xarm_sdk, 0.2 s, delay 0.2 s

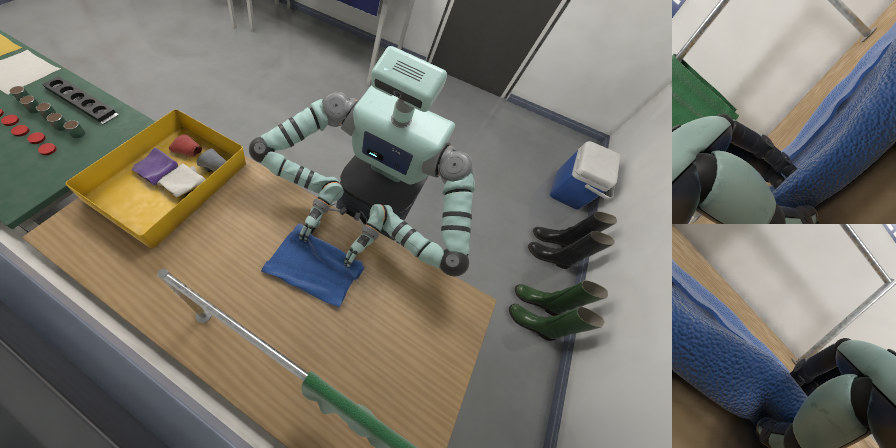R 465 -101 821, 51 -1 -86, 86 -1 51, 11, tips 14 30 103, 18 52 104, 4 54 104. L 458 79 821, 50 -1 -86, -86 1 -50, 22, tips 13 -21 104, 18 -55 106, 4 -55 105. Base. Camera 928 199 1832, -49 -20 -85, -53 84 10
right.set_servo_cartesian([465.1, -101.3, 820.5, 149.5, 0.0, 89.3])
right.set_gripper_position(111)
right.move_thumb(13.9, 29.6, 102.6)
right.move_index(17.9, 51.5, 104.5)
right.move_middle(3.7, 54.0, 104.4)
left.set_servo_cartesian([458.3, 78.9, 821.4, -149.9, -0.4, -90.8])
left.set_gripper_position(227)
left.move_thumb(13.1, -20.7, 104.3)
left.move_index(17.6, -54.7, 105.6)
left.move_middle(4.0, -54.9, 105.4)
base.move(0.0, 0.0, 0.0)

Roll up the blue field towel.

right.set_servo_cartesian([465.7, -100.6, 820.6, 148.8, 0.1, 89.3])
right.set_gripper_position(0)
right.move_thumb(13.6, 33.2, 102.3)
right.move_index(17.0, 47.1, 103.3)
right.move_middle(3.7, 51.2, 103.7)
left.set_servo_cartesian([459.0, 78.6, 820.9, -149.1, -0.3, -90.8])
left.set_gripper_position(29)
left.move_thumb(13.7, -33.9, 101.3)
left.move_index(17.6, -44.5, 102.6)
left.move_middle(4.0, -49.0, 103.3)
base.move(0.2, 0.0, 0.0)
